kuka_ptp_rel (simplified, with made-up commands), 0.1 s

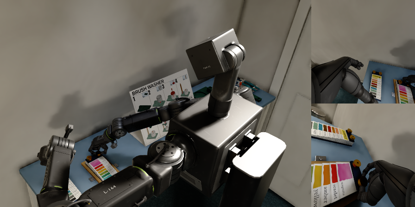R joints 54 7 -86 48 51 -30 18, 600 14 42, 0 0 -100, 82 58 0, 8, tips 10 25 91, 19 53 92, 5 37 59, -8 35 51, -18 34 46. L joints 91 90 -99 129 -118 48 -85, 461 303 331, 17 -56 -81, -84 -51 18, 81, tips 12 11 103, 20 -89 104, 5 -90 106, -8 -34 55, -18 -33 50. Torso joints 864. Base. Camera -281 721 1157, 51 -64 -58, -74 -66 8

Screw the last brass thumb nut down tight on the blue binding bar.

R: GRIP(0.0)
